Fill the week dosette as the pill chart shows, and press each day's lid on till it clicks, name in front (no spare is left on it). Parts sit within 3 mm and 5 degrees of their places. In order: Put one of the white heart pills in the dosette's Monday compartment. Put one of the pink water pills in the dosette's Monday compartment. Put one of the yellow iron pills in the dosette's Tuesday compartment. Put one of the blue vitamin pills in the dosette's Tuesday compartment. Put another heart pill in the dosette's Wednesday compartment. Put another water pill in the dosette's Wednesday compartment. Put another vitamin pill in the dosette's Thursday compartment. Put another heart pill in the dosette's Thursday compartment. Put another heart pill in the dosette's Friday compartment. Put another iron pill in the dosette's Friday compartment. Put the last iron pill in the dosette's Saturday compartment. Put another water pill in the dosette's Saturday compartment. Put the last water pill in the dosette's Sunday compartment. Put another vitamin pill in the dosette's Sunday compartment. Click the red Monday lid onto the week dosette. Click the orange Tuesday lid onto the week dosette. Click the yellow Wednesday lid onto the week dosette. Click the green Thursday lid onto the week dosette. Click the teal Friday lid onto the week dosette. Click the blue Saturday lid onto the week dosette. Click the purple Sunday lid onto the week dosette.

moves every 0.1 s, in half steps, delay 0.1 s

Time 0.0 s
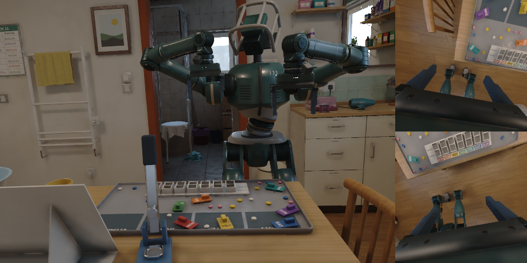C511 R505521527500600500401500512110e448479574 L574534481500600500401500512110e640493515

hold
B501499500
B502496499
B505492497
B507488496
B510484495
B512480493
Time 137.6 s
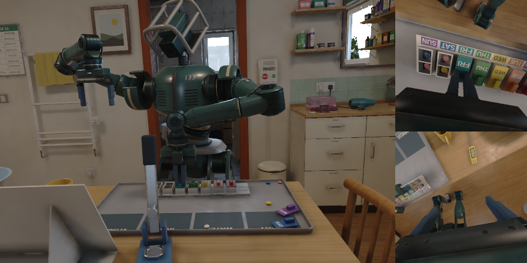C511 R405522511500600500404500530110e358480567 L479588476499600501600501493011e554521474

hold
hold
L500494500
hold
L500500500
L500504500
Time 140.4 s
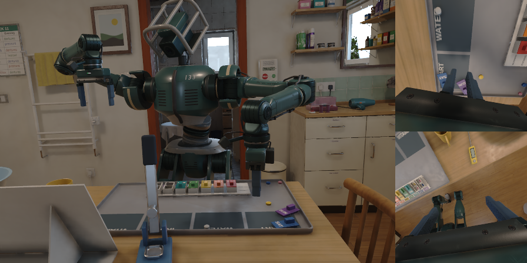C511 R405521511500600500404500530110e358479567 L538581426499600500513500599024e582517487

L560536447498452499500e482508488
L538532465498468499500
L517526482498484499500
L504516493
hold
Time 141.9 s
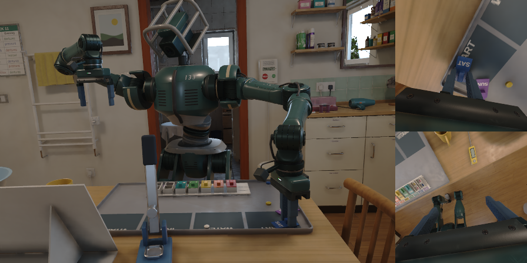C511 R405521511500600500404500530110e358479567 L550594416499600500481500598024e578522484

hold
L500500500500500500500
hold
hold
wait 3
L490478508500508500500
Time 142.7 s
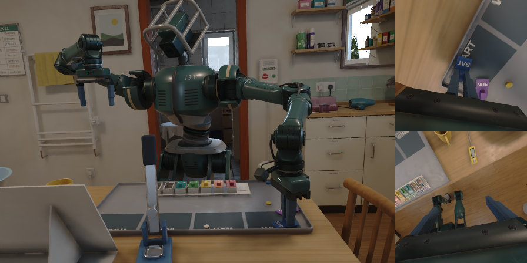C511 R405521511500600500404500530110e358479567 L550594416499600500480500598011e578522484

L476456518500518500500
L455448535500532500500
L431452552500544500500
L416460564500554500500
L407468570503560499500
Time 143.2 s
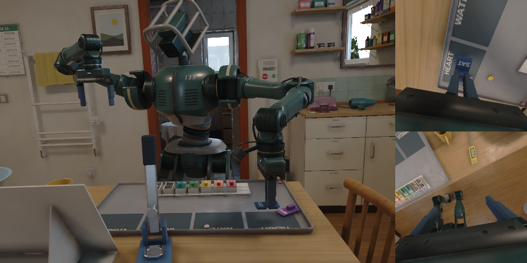C511 R405521511500600500404500530110e358479567 L535581427499600499514501599011e582517486

L406476571503560499500
L403482572502560501500e482490488
L403488572502562501500e475488483
L405492573500562500500
L405494573500560500500
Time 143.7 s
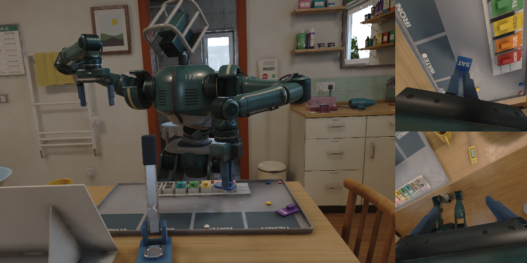C511 R405522511500600500404500530110e358480567 L509577446500600500566500575011e575515482

L405496573502560501500
L405502573502560501500
L402508574500560500500
L403514572500560500500
L407518570500560500500
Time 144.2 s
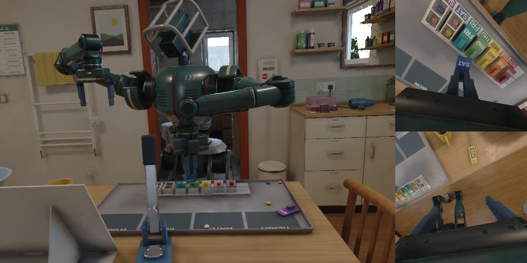C511 R405521511500600500404500530110e358479567 L486577464500600500594500533011e562516476

L421526560502552501500e424508484
L439532548502542501500
L464530529500528500500
L482524512500514500500
L493514503
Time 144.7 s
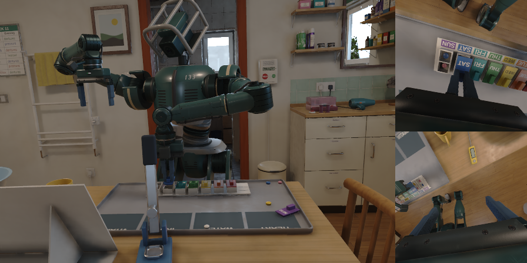C511 R405522511500600500404500530110e358479567 L469585477500600500600500494011e543519472

hold
L502500501499500502500
hold
L500500500
hold
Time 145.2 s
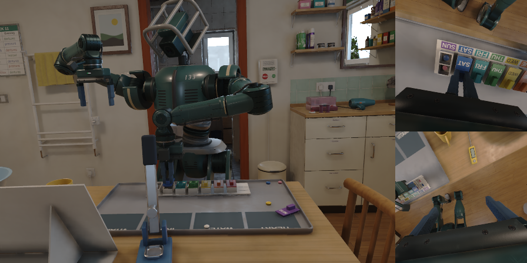C511 R405521511500600500404500530110e358479567 L469586477499600500600501494011e544520472

L501510498
L501518498503500499500
L501520498
L502518501
L503516499
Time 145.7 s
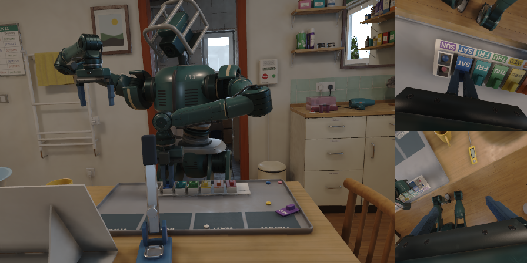C511 R405521511500600500404500530110e358479567 L469588476499600501600501494011e543521472

L503514499
L503502499
L502492501
L502490501
hold
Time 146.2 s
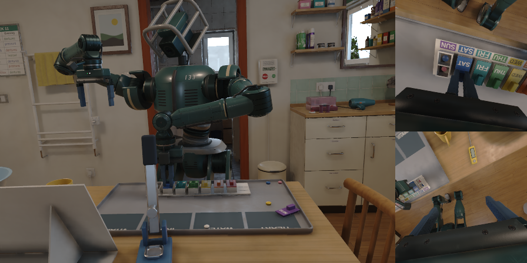C511 R405522511500600500404500530110e358479567 L469588477499600501600501494011e544521472

hold
hold
L501500498
L501502498
L502504501
L502502501500500500513
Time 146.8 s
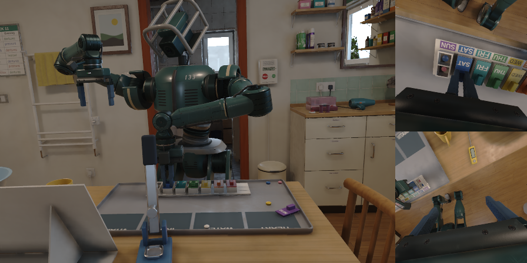C511 R405521511500600500404500530110e358479567 L469588476500600501600501494011e543521472

hold
hold
hold
hold
hold
L509480497500504500500
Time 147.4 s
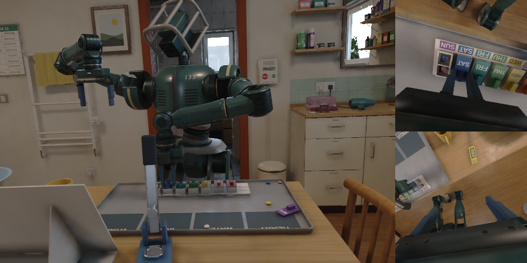C511 R405522511500600500404500530110e358479567 L469588476499600501600501494024e544521472

L521458490500510500500
L548448475500518500500
L576452462501526498500
L594464455500530500500
L600478452500534500500
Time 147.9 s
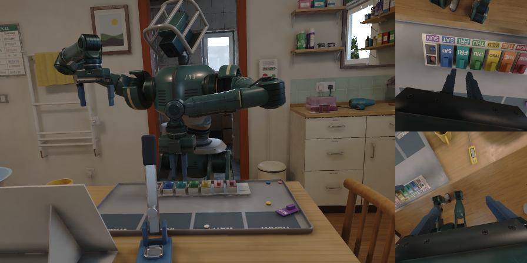C511 R405522511500600500404500530110e358479567 L484577469499600501597501475024e560515475

L602488449500534500500
L604494447501534498500
L605500448501536498500
L605504448498536499500
L605508448498534499500e561494541
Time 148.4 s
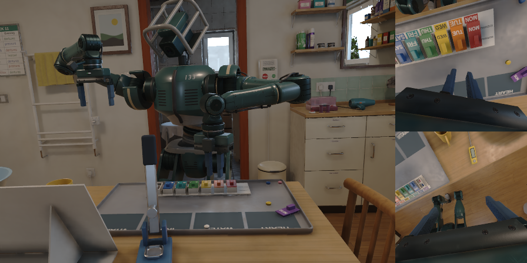C511 R405522511500600500404500530110e358479567 L513575455499600501584501445024e581514486

L604512450500534500500
L602514449500536500500
L602518449500536500500
L602524449498536499500
L599530451498534499500
